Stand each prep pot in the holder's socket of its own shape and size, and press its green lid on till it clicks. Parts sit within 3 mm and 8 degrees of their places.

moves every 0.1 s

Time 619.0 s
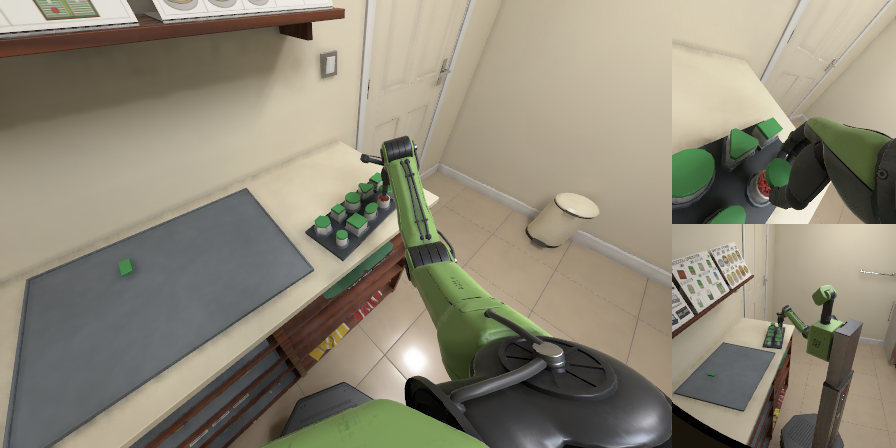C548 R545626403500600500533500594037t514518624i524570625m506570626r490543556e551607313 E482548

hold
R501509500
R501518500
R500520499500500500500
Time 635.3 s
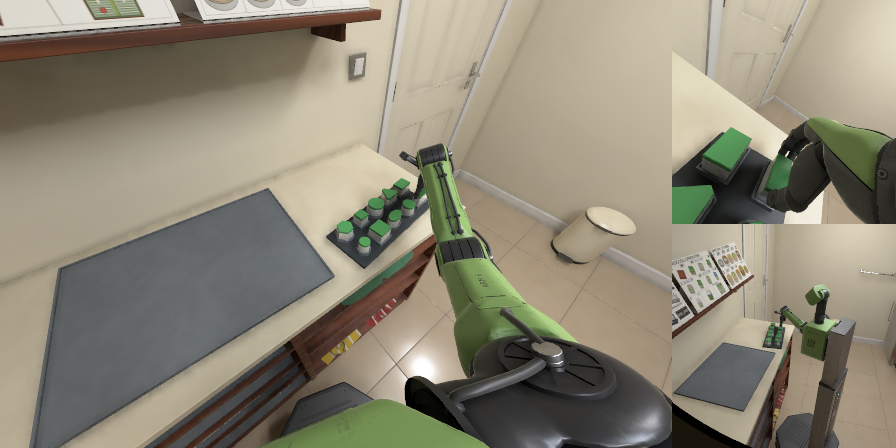C548 R580633405494600506573500569048t516514624i524576625m507577625r490543556e566602312 E482548

R500497500
R500496500
R500497500
hold
hold
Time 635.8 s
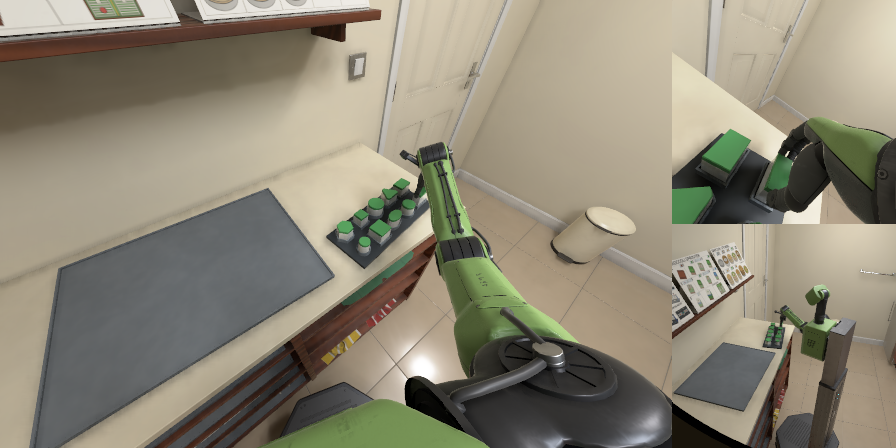C548 R580632405494600506573500569048t516514624i524576625m507577625r490543556e567602313 E482548

Rt502534492i498483497m499484496
R499499500
hold
R499499499
R500499499
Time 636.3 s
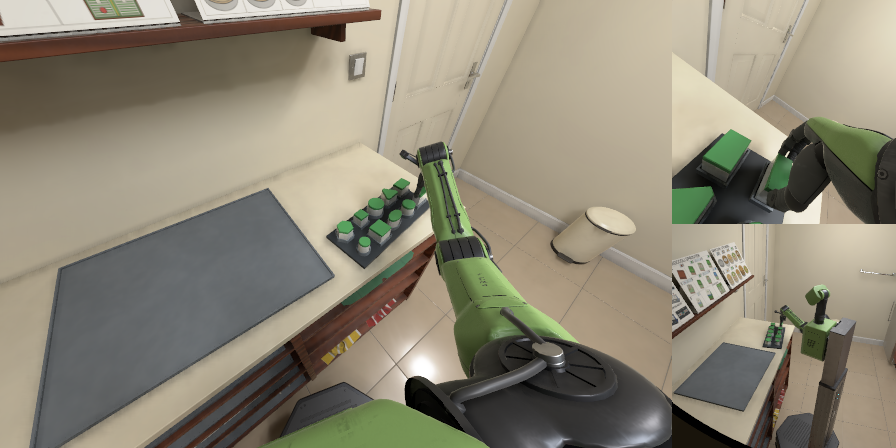C548 R579632405494600506573500569048t515514624i524576625m506577625r490543556e566602313 E482548

hold
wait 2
R500493500
R500486500
R500483500
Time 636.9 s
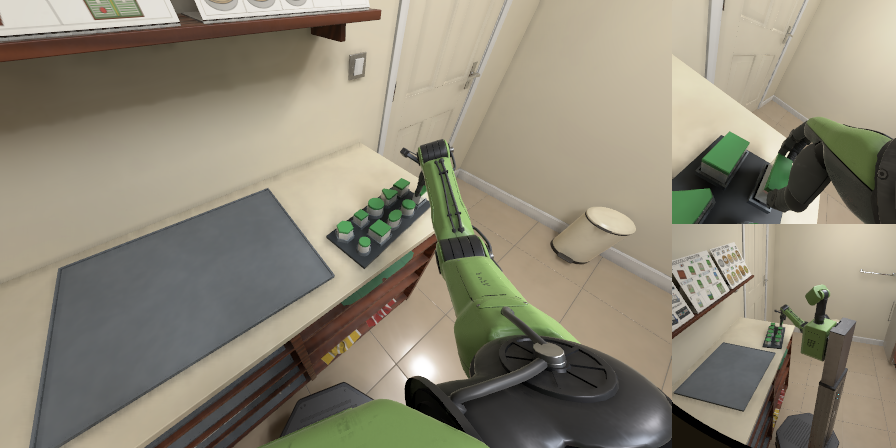C548 R580629405494600506573500569048t515514624i524576625m506577625r490543556e567601313 E482548

R499485500
R500491500500500500500
R500496500
Rt501534491
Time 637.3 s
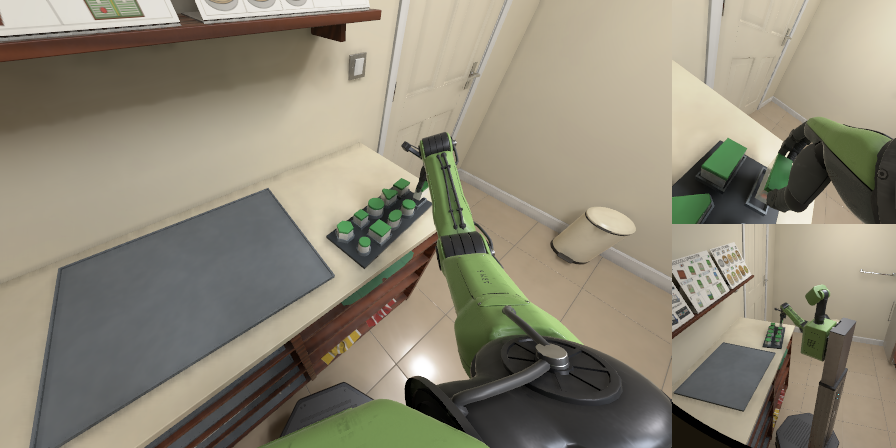C548 R580626405494600506573500569048t515514624i524576625m506577625r490543556e567600314 E482548

hold
hold
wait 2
R500500499
hold
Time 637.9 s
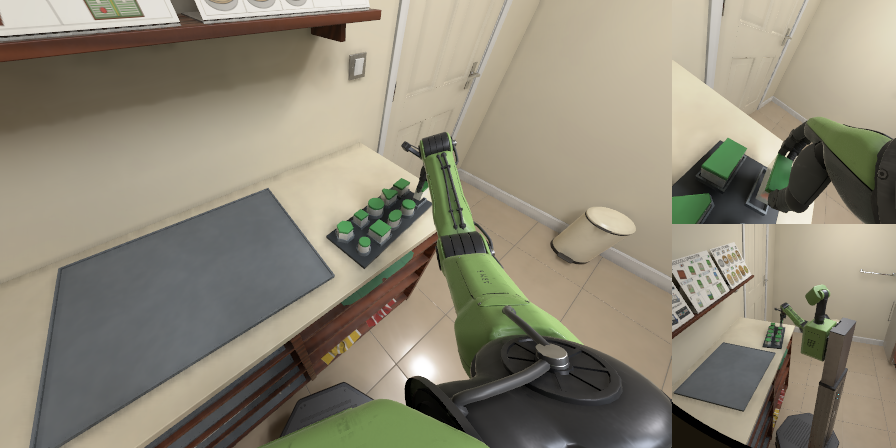C548 R580626405494600506573500569048t514514624i524576625m506577625r490543556e567600314 E482548

hold
R500500500
hold
R500505501
R499513502t504534492m499483495
R499518502500500501500
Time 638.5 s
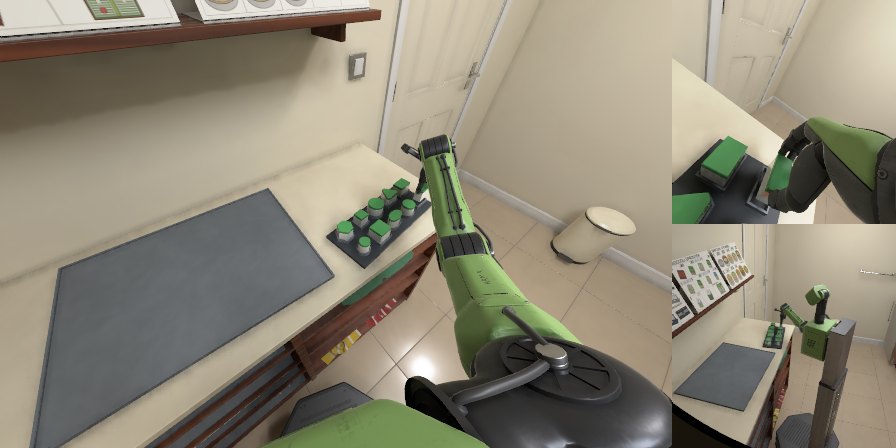C548 R580628406494600506573500569048t514514624i524576625m506577625r490543556e567600314 E482548

R499514501
R499507500
hold
hold
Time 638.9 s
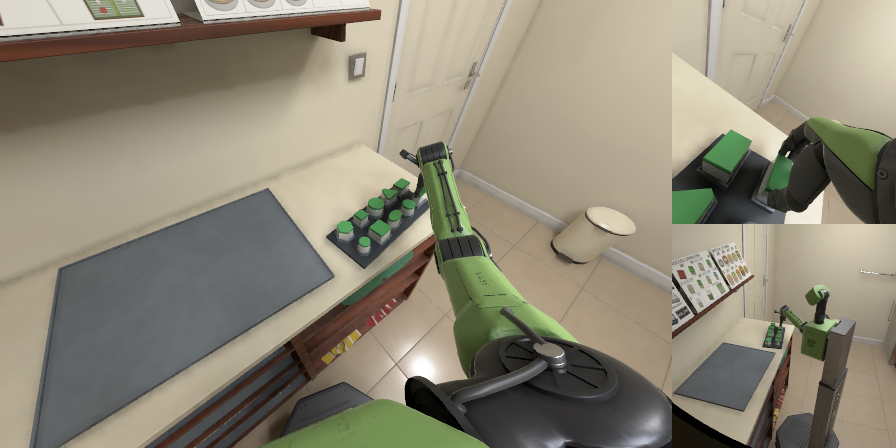C548 R579632406493600506573501569048t515514624i524576625m506577625r490543556e566602313 E482548

hold
R499505501500499500500
R499510501
R499514500
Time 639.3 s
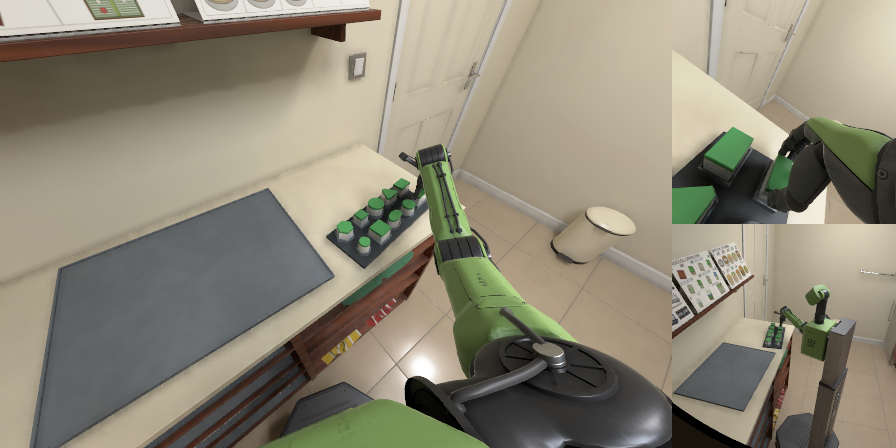C548 R579635406493600506572501569048t515514624i524576625m506577625r490543556e566602313 E482548

R500514500501500500500
R499513500
R499511500
R499502501
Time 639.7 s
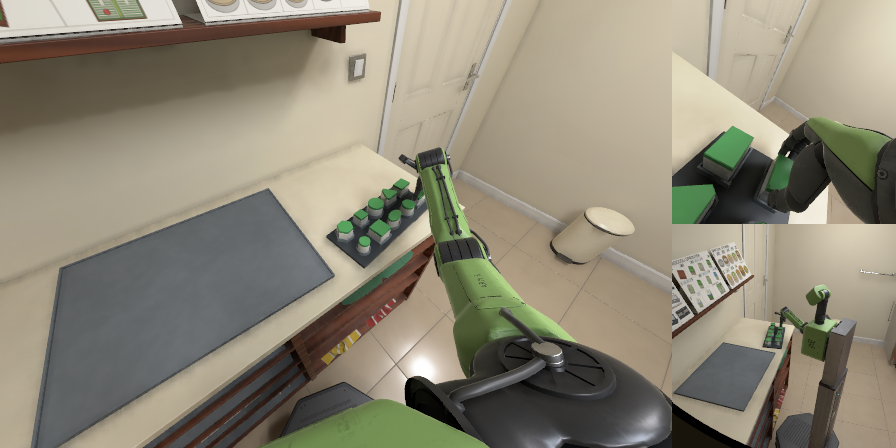C548 R579635407493599508572499569048t514514624i524576625m505577625r490543556e566603314 E482548

R499493501
R500492501
R500493500
hold
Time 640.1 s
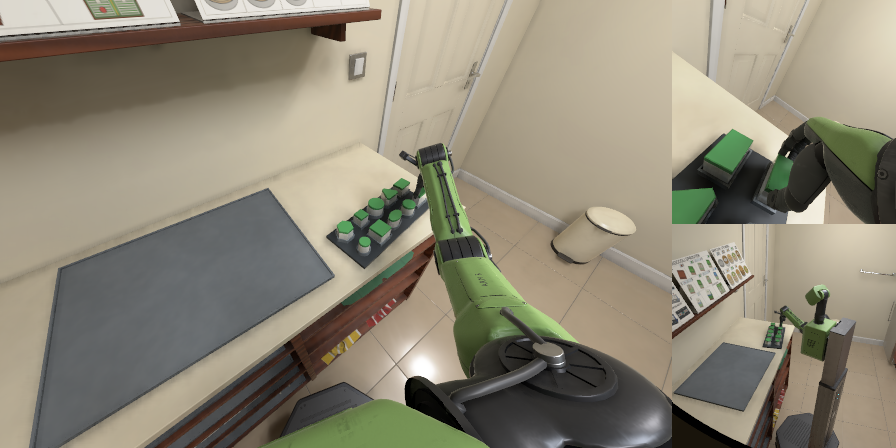C548 R579633406494600507572500569048t515513624i524576625m506577625r490543556e566602313 E482548

hold
R500498500
R500497500
R500496500500500500500
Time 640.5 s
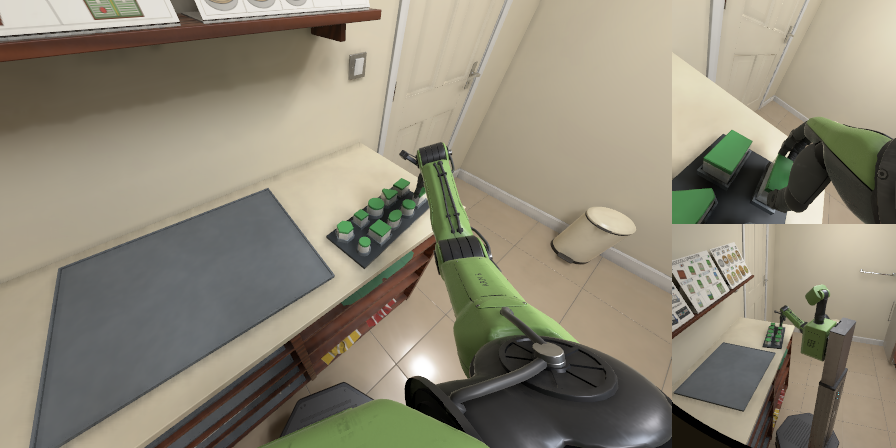C548 R579632406494600507572500569048t515513624i524576625m506577625r490543556e566602313 E482548

hold
R500499500
hold
hold
R499503499
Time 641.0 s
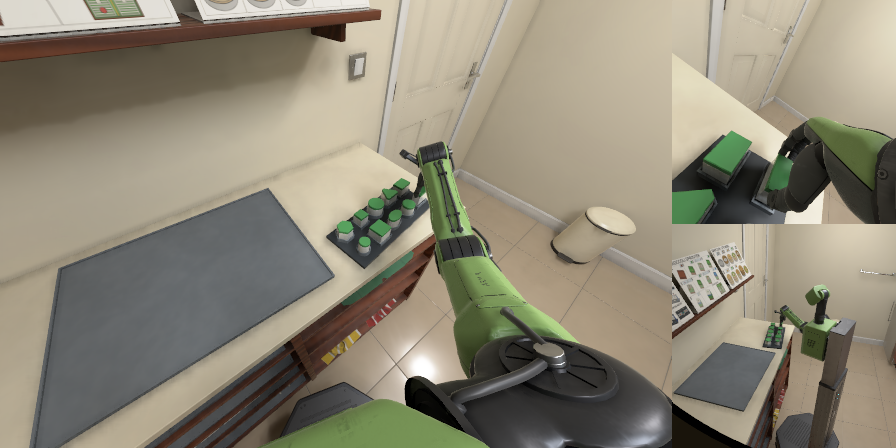C548 R579632406494600507572500569048t515514624i524576625m506577625r490543556e566602313 E482548

R499507499
R498509500499499500500
R499507500
hold
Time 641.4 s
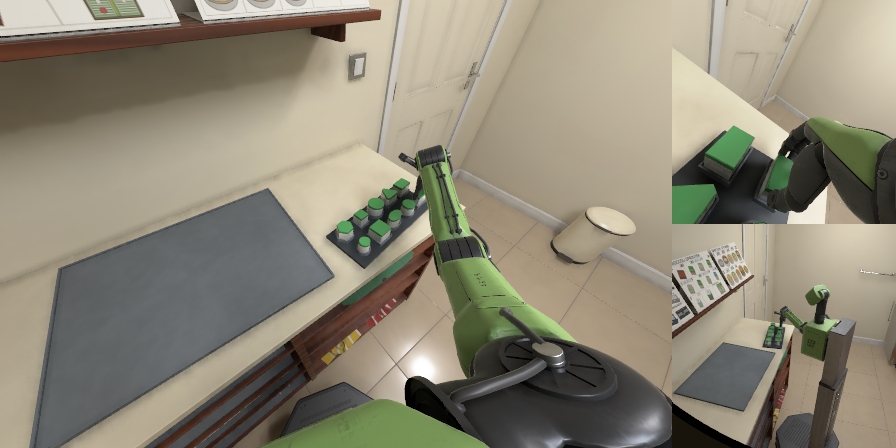C548 R579635406494600506572500570048t515513624i524576625m506577625r490543556e566602313 E482548

hold
Rt501518497i499491498m500492498
R500501501501500500500t500499500i500499500m500499500
R500500501t500499500i500502500m500501500
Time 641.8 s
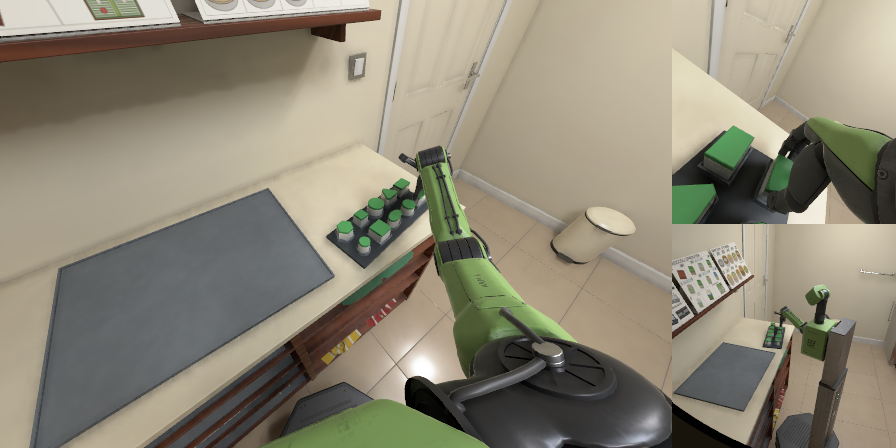C548 R579635406494600507572500570051t515511624i524577625m506577625r490543556e566603313 E482548

R500497501500500500500t500498500i500503500m500503500
R499487500t500498500i500504500m500504500
R499474499t500494500i500507500m500508500r500499502
R497461494500501499500t500494500i500508500m500508500r500499505
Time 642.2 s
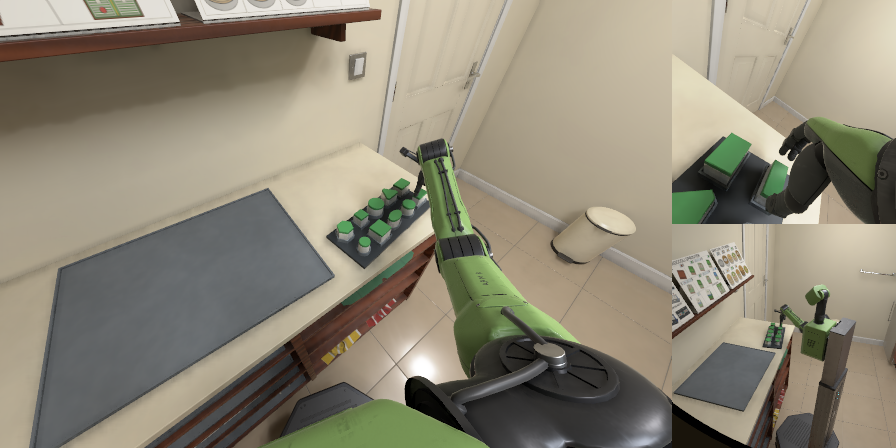C548 R579628406494600506572500569061t515507624i524583625m506584625r490542557e566601313 E482548

R495455487t500496500r500499506
R490459476500501498500t500499500r500499506
R487469465499501497500m501501500r500499505
R485483460499501497500t500501500r500499504
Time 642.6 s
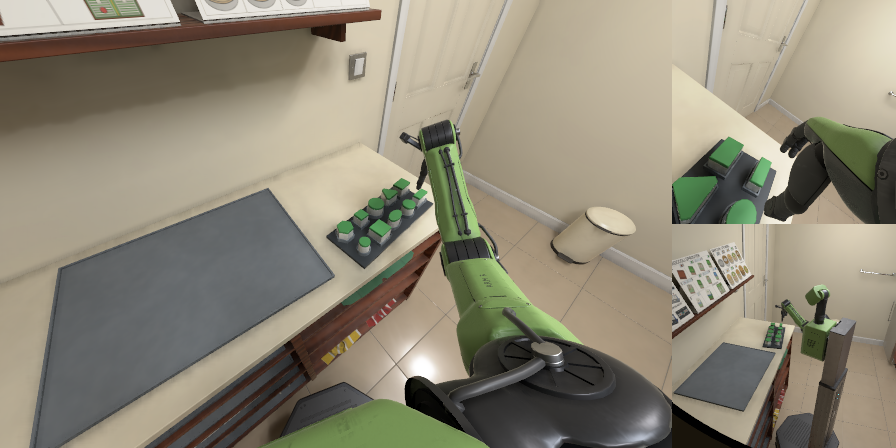C548 R575613395498600507573497568068t514505624i524587625m506588625r490541564e569602312 E482548

R486493464499502498500
R491500477
hold
R499501499
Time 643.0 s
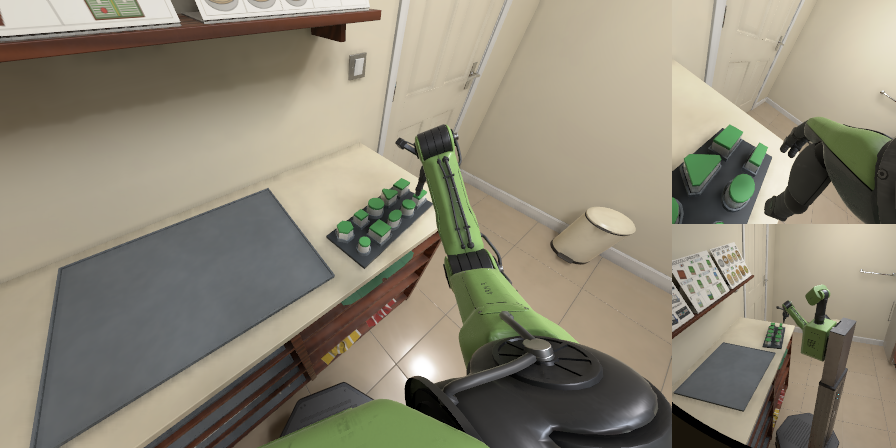C548 R572612387499600506574496567067t514505624i524587625m507588625r490540566e571606308 E482548

R499500501
hold
hold
hold
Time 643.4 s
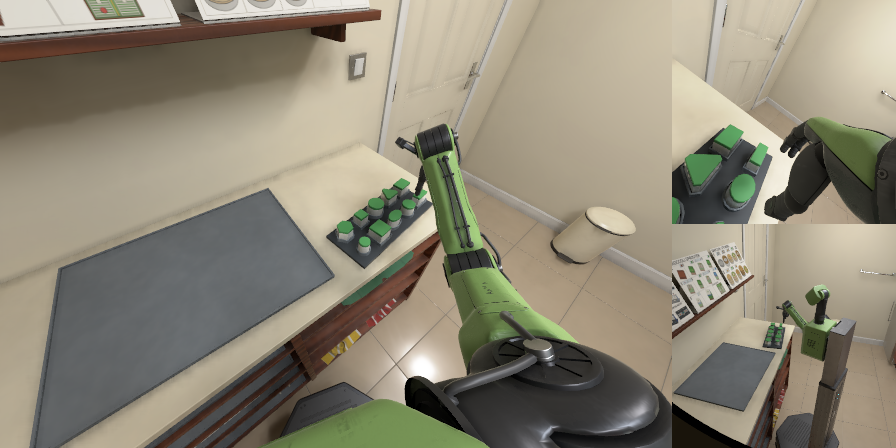C548 R572612387499600506574497567067t514505624i524587625m507588625r490540566e571606308 E482548

hold
hold
hold
hold
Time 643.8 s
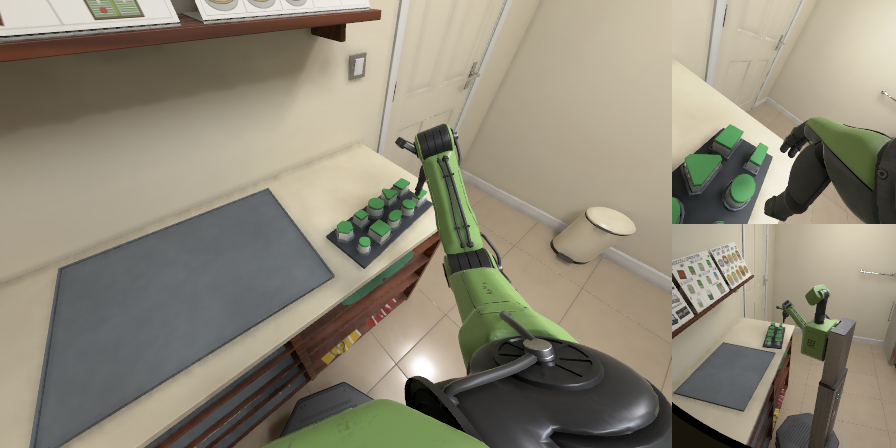C548 R572612387499600506574497567067t514505624i524587625m507588625r490540566e571606308 E482548

done
